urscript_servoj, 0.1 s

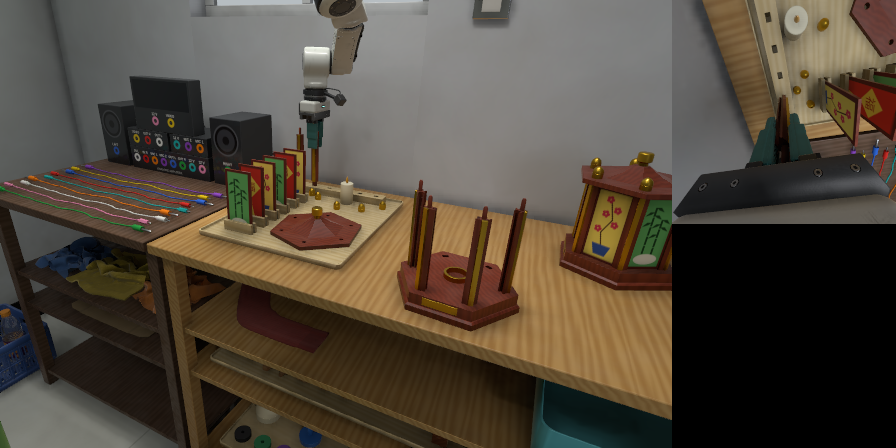R joints 21 86 -122 56 -74 61 120, 920 79 154, 0 0 -100, -100 -2 0, 18. Torso joints 536. Base. Camera -140 -537 415, 82 42 -39, 46 -89 3
servoj([0.3636, 1.4952, -2.1375, 0.9701, -1.2879, 1.0631, 2.1021])
rq_move(206)
set_torso([0.536])
set_base([0.000, 0.000, 0.0000])

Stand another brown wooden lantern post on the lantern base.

servoj([0.3956, 1.5740, -2.1152, 1.0516, -1.2713, 1.1041, 2.1222])
rq_move(230)
set_base([0.000, 0.000, 0.0002])
